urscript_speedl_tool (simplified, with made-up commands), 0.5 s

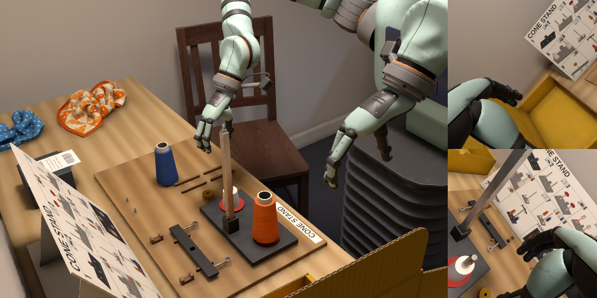R -51 567 912, 0 100 -1, -72 0 -69, 56, tips 13 5 104, 21 74 105, 6 74 106. L 161 388 538, 0 100 0, 89 0 46, 81, tips 13 10 103, 18 -89 104, 3 -90 105. Base. Camera 747, -3 54 84, 100 6 0

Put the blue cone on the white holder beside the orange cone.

right: speedl(in_tool([-0.221, 0.057, 0.029, 0.00, 0.00, 0.28]), a=5)
right: rq_move(75)
right: set_thumb([0.000, 0.000, 0.000])
right: set_index([0.000, 0.000, 0.000])
right: set_middle([0.000, 0.000, 0.000])
left: speedl(in_tool([0.000, 0.000, 0.000, 0.00, 0.00, 0.00]), a=5)
left: rq_move(0)
left: set_thumb([0.000, 0.000, 0.000])
left: set_index([0.000, 0.000, 0.000])
left: set_middle([0.000, 0.000, 0.000])
set_base([0.000, 0.000, 0.000])
